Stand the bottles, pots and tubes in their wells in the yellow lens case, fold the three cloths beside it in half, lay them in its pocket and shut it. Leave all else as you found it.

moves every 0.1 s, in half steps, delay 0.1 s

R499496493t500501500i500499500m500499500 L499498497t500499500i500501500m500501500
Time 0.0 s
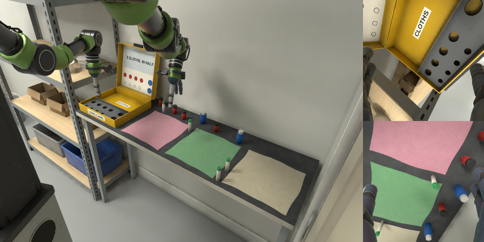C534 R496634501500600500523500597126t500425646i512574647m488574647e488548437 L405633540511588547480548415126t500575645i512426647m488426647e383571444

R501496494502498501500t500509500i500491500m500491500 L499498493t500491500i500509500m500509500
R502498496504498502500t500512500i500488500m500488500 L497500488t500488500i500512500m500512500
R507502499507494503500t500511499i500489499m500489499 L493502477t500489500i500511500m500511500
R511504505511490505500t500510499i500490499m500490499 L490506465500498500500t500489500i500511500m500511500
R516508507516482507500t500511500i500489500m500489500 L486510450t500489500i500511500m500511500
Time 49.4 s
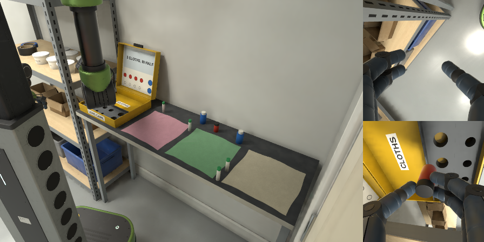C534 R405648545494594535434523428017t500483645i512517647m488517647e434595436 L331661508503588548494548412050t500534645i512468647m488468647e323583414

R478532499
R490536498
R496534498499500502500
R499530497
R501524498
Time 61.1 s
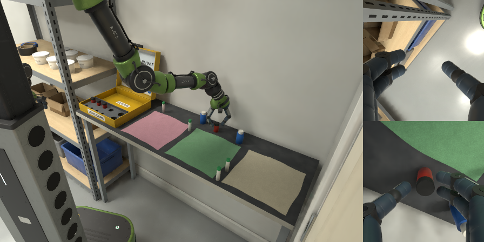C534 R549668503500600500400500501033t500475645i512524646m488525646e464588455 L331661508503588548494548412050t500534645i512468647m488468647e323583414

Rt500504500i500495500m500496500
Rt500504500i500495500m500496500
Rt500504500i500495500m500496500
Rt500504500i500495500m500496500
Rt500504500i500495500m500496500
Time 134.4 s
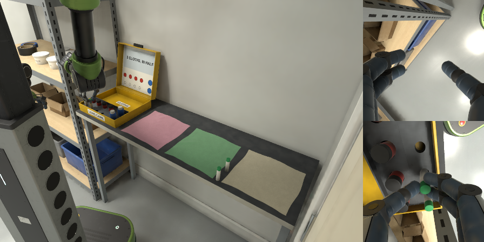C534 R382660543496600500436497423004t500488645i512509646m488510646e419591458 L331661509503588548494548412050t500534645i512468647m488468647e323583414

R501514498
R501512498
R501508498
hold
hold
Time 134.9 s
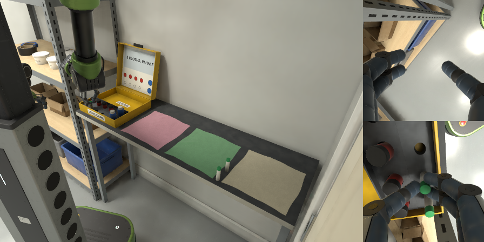C534 R382663543496600500436498423004t500488645i512509646m488510646e419591458 L331661509503588548494548412050t500534645i512468647m488468647e323583414

hold
Rt500503500i500498500m500497499
Rt500500501i500499500m500499500
Rt500499500i500502500m500502500
Rt500497499i500503500m500503500
Rt500496499i500505500m500504500
Rt500492500i500511500m500509500
Rt500491500i500512500m500511500
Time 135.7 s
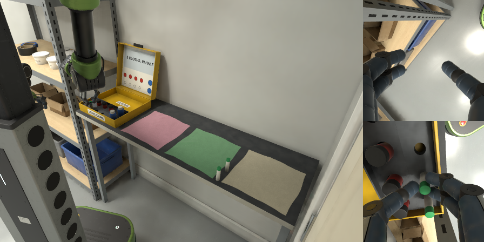C534 R382663543496600500436497423012t500484645i512513647m488513646e419591458 L331661509503588548494548412050t500534645i512468647m488468647e323583414

hold
hold
hold
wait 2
R501494498t500500501
R501492498
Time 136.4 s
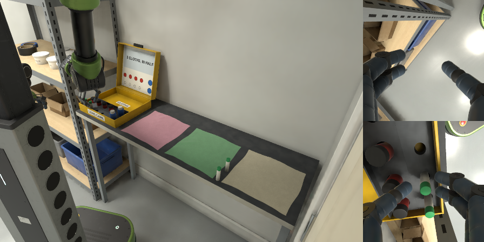C534 R382663543496600500436497423031t500476645i512523647m488523646e419591458 L331661509503588548494548412050t500534645i512468647m488468647e323583414

R501484498
R501478498
R501468498
R502458496
R509452495
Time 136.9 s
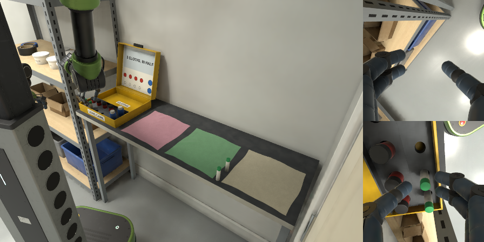C534 R382660543496600500436497423031t500476646i512523647m488523646e419591458 L331661509503588548494548412050t500534645i512468647m488468647e323583414

R519450493500504500500
R537454491500506500500
R554460487500510500500
R576470482499514497500
R596480478499516497500
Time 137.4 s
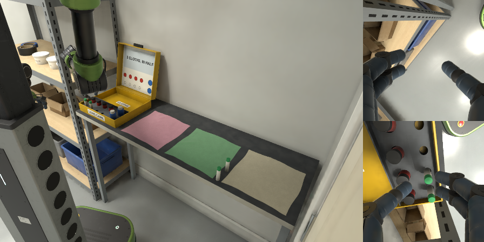C534 R386651542496600501434498425031t500476646i512523647m488523646e422592455 L331661509503588548494548412050t500534645i512468647m488468647e323583414

R614488473499520497500
R625494471499522497500
R630496469499524497500
R633498468499522497500
R633498468500522496500
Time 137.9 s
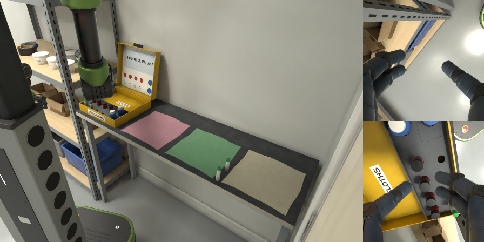C534 R408648537497600500424498435031t500476646i512523647m488523646e430594446 L331661508503588548494548412050t500534645i512468647m488468647e323583414

R633498468500524496500
R630498469500524496500
R631500468499524497500
R630500465499524497500
R629498462499524497500
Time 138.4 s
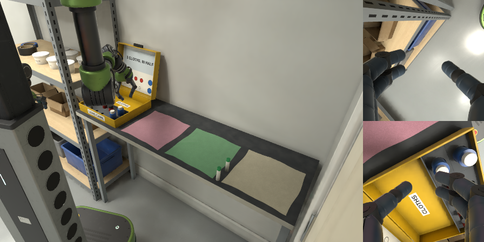C534 R435648532498600500415499448031t500476646i512523647m488523646e434595437 L331661508503588548494548412050t500534645i512468647m488468647e323583414

R627498457500524496500
R624498449500526496500
R621500441499526497500
R618500433499528497500
R616500430501528498500
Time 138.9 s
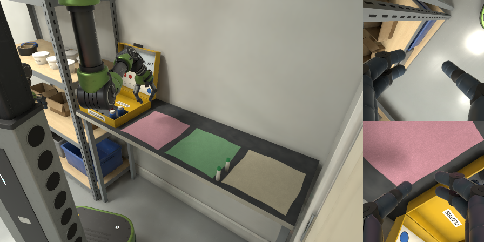C534 R464648522499600500406499466031t500476646i512523647m488523646e433595430 L331661508503588548494548412050t500534645i512468647m488468647e323583414

R613500426501528498500
R614500424501528498500
R614500424499528497500
R614500424499528497500
R612502423498528499500
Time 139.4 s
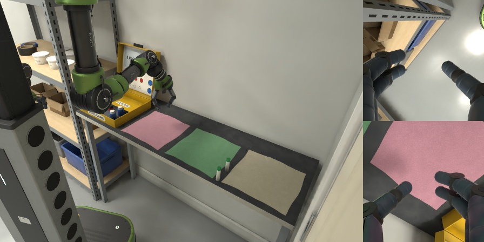C534 R485648508499600501402499483031t500476646i512523647m488523646e431595427 L331661508503588548494548412050t500534645i512468647m488468647e323583414

R612500423499528497500
R611500421499528497500
R607500419499528497500
R603502413498528499500
R596502405498528499500
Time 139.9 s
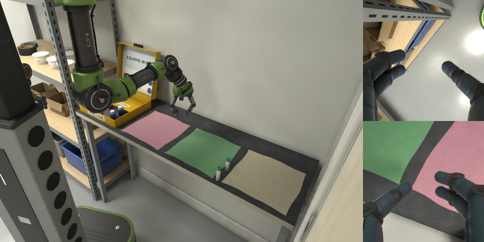C534 R508648493499600501400499502031t500476646i512523647m488523646e430595431 L331661508503588548494548412050t500534645i512468647m488468647e323583414

R591502401499528497500
R585502396499528497500
R578504391499526497500
R574504386498526499500
R572504386498526499500
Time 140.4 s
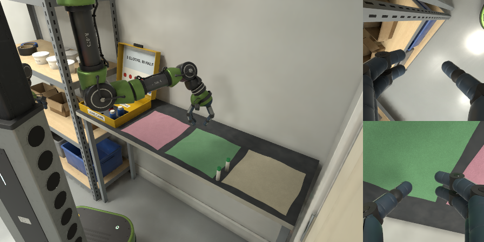C534 R526649473500600500402499522031t500476646i512523647m488523646e434595435 L331661508503588548494548412050t500534645i512468647m488468647e323583414

R573504384498526499500
R573504384498526499500
R571504387498526499500
R566506394498524499500
R558510406499522497500
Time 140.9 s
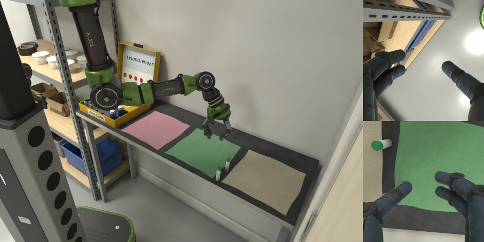C534 R541650450499600500408499539031t500476646i512523647m488523646e441595437 L331661508503588548494548412050t500534645i512468647m488468647e323583414

R549516421499518497500
R537522438498514499500
R524526456498510499500
R514530474
R507536485
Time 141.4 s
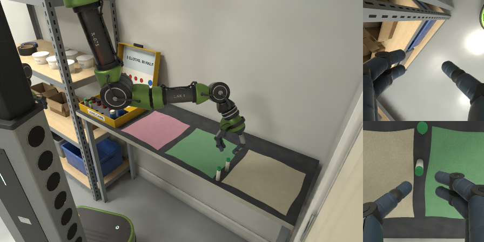C534 R551654434499600500413499550031t500476646i512523647m488523646e450594436 L331661508503588548494548412050t500534645i512468647m488468647e323583414

R502538495
R500536500
R497532501
R497526501
R498522499
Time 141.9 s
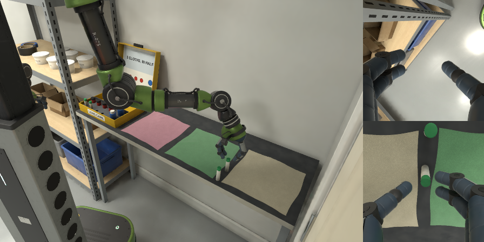C534 R552661433500600500414500551031t500476646i512523647m488523646e452593436 L331661508503588548494548412050t500534645i512468647m488468647e323583414

R498514499
R498508499
hold
hold
hold
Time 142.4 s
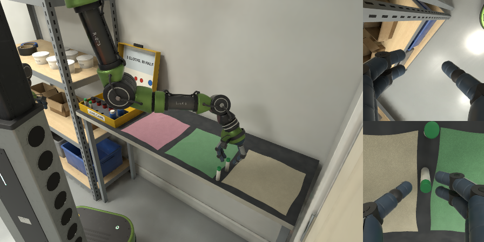C534 R552665433500600500414500551031t500476646i512523647m488523646e452593436 L331661508503588548494548412050t500534645i512468647m488468647e323583414

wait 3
R497498501
hold
hold
Rt500506500i500495500m500495500
hold
Rt500506500i500495500
Rt500506500i500495500m500495500
Rt500506500i500495500m500495500
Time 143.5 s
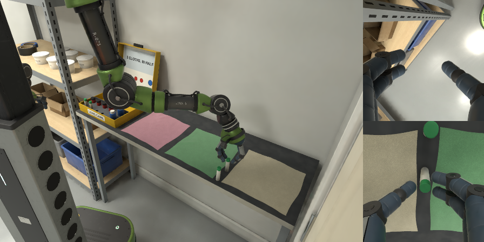C534 R552665433500600500414500551020t500482646i512518647m488519646e452593436 L331661508503588548494548412050t500534645i512468647m488468647e323583414

Rt500506500i500495500m500495500
Rt500506500i500495500m500495500
Rt500506500i500495500m500495500
Rt500502499i500495500m500495500
Rt500503498i500498499m500499499
